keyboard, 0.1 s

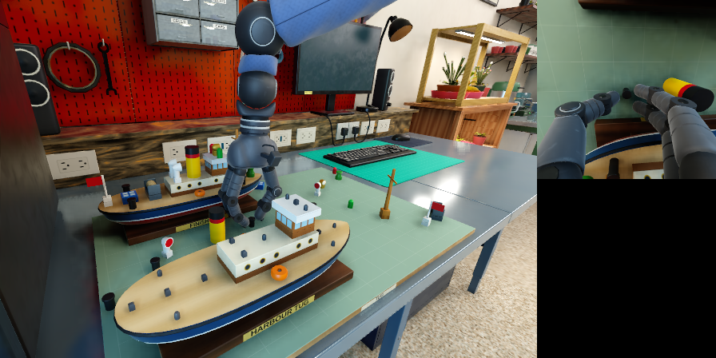R -32 284 514, -4 100 -7, -86 -7 -51, 22, tips 0 -23 177, 15 22 178, -15 22 178. Camera 1174, 1 36 93, 100 -3 0

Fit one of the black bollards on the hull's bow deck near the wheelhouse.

> x8 thumb 0 2 0 index 0 -3 0 middle 0 -3 0
